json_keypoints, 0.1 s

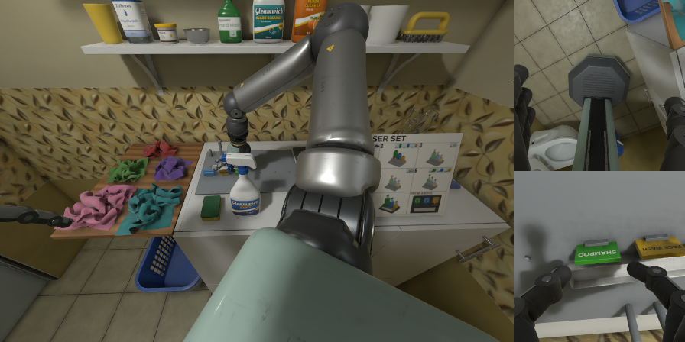R 441 -537 912, 14 -16 -98, 85 53 3, 54, tips 0 -37 145, 23 103 129, 0 35 146, -23 101 131. L 485 28 1132, 0 0 -100, 0 -100 0, 126, tips 0 76 145, 23 -74 147, 0 -74 147, -23 -74 147. Base. Head -61 42. Camera 95 -75 1409, 36 -64 -68, -87 -49 0
{"right": {"points": [424.1, -517.5, 1029.2, 409.1, -556.7, 910.8, 472.0, -517.1, 913.1], "thumb": [0.0, -37.0, 144.7], "index": [23.0, 102.9, 129.0], "middle": [0.0, 35.0, 146.4], "ring": [-23.0, 100.8, 130.8]}, "left": {"points": [485.0, 28.1, 1251.6, 484.8, -44.7, 1131.4, 484.8, 101.4, 1131.7], "thumb": [0.0, 75.7, 144.9], "index": [23.0, -74.0, 146.6], "middle": [0.0, -74.0, 146.6], "ring": [-23.0, -74.0, 146.6]}, "base": [0.0, 0.0, 0.000], "head": [-1.056, 0.741]}

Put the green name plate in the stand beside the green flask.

{"right": {"points": [423.5, -516.8, 1015.5, 408.4, -556.3, 897.1, 472.0, -516.2, 899.5], "thumb": [0.0, -37.7, 144.7], "index": [23.0, 102.9, 129.2], "middle": [0.0, 35.5, 146.4], "ring": [-23.0, 103.2, 128.5]}, "left": {"points": [484.7, 28.7, 1251.6, 484.6, -44.2, 1131.5, 484.6, 101.9, 1131.7]}}
